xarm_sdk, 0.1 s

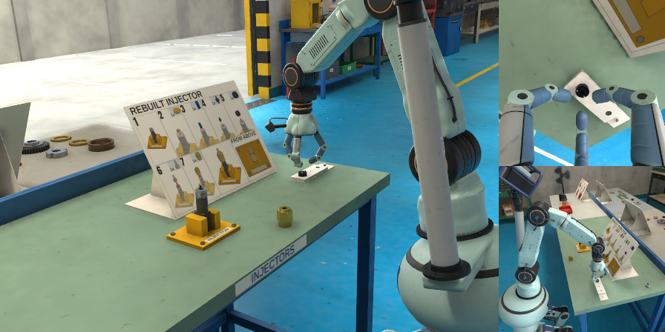R 378 -74 897, -1 1 -100, 27 -96 -1, 34, tips 0 -25 133, 21 13 132, -22 12 133. Base. Camera -399 1185 1382, 58 -75 -31, -80 -60 -4
arm.set_servo_cartesian([377.8, -74.4, 897.2, -179.5, 0.4, 15.8])
arm.set_gripper_position(205)
arm.move_thumb(0.0, -25.4, 132.9)
arm.move_index(21.4, 12.7, 132.4)
arm.move_middle(-21.8, 12.3, 132.6)
base.move(0.0, 0.0, 0.0)

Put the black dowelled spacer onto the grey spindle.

arm.set_servo_cartesian([378.0, -74.0, 891.3, -179.9, 0.3, 15.9])
arm.set_gripper_position(203)
arm.move_index(20.9, 12.3, 132.4)
arm.move_middle(-21.3, 11.9, 132.5)
